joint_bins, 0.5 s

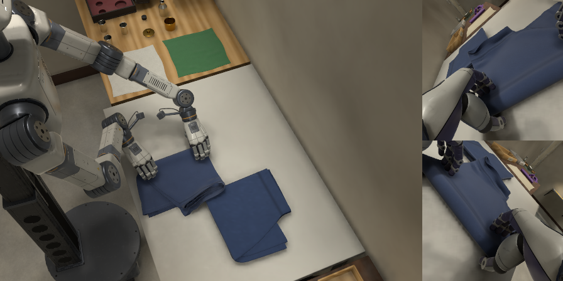R joints 21 -2 -85 66 -7 -106 139, 341 -13 21, 6 -13 -99, 48 -87 14, 57, tips 15 11 124, 21 82 126, 4 83 125, -13 83 121, -28 86 109. L joints 41 7 -67 33 106 -44 -93, 536 7 21, 1 -14 -99, -13 98 -14, 57, tips 15 -11 124, 21 -83 125, 4 -83 125, -12 -84 122, -28 -85 109. Torso joints 936. Base. Camera 335 -955 1559, 15 54 -83, 96 -29 -1

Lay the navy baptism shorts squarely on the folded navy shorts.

128 128 128 125 128 132 128 151 128 128 128 128 128 128 128 128 128 128 128 128 128 128 128 128 125 130 121 130 127 122 152 128 128 128 128 128 128 128 128 128 128 128 128 128 128 128 128 128 128 128
